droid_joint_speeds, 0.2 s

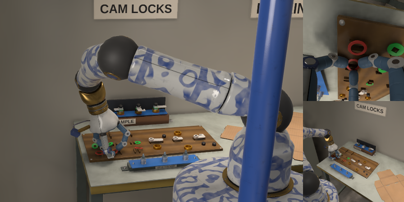R joints -53 71 -58 84 44 64 30, 544 99 4, -10 -29 -95, 77 -62 11, 20, tips 0 -19 132, 16 9 132, -15 9 132. Torso joints 532. Base. Camera -553 733 621, 77 -54 -33, -56 -83 3

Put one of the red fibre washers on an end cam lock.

[0.00, 0.00, 0.00, 0.00, 0.00, 0.00, 0.00, 0.96, 0.000, 0.000, 0.000, 0.000, 0.000, 0.000, 0.000, 0.000, 0.000, 0.000, 0.000, 0.000, 0.00]
